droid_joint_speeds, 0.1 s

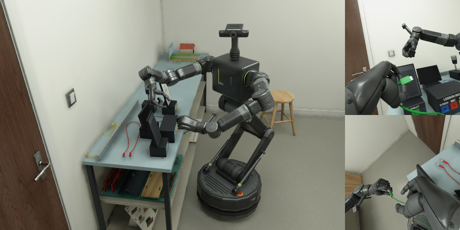R joints 85 9 -42 49 87 -90 61, 589 26 328, -51 75 -42, 77 17 -62, 17, tips 15 24 124, 15 69 125, 7 44 74, -10 40 66, -22 39 59. L joints 102 45 -125 76 -146 -47 -95, 575 134 228, 2 -80 -59, -57 48 -67, 6, tips 18 -32 107, 18 -59 108, 6 -45 63, -10 -43 56, -22 -42 51. Torso joints 287. Base. Camera 1453 1301 1078, -51 -72 -47, -80 60 -5

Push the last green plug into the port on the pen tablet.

[-0.02, 0.00, 0.01, 0.00, -0.06, 0.11, -0.24, 0.83, 0.000, 0.000, 0.000, 0.000, 0.000, 0.000, 0.000, 0.000, 0.000, 0.000, 0.000, 0.000, 0.000, 0.000, 0.000, 0.10, -0.32, -0.30, -0.30, -0.04, 0.01, 0.80, 1.00, 0.000, 0.000, 0.000, 0.000, 0.000, 0.000, 0.000, 0.000, 0.000, 0.000, 0.000, 0.000, 0.000, 0.000, 0.000, 0.000, 0.000, 0.000, 0.00]
